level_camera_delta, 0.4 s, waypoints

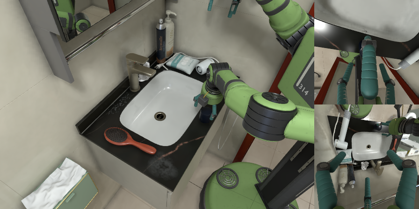R 246 419 820, -16 95 -27, 10 -26 -96, 102. L 197 707 598, 2 98 18, -21 -17 96, 84. Camera 791, -1 75 66, 100 1 0

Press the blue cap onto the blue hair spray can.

R494504507508491496501 L502551510496493500497
